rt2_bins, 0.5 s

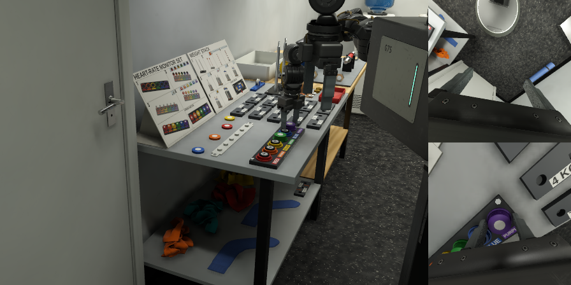R 195 -642 36, 0 0 -100, -86 -50 0, 55. L 371 110 386, 0 0 -100, 0 100 0, 110. Base. Camera 696 990 656, -11 -92 -39, -99 11 2

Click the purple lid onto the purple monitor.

0 127 130 148 128 128 128 226 128 128 128 128 128 128 0 128 128 128
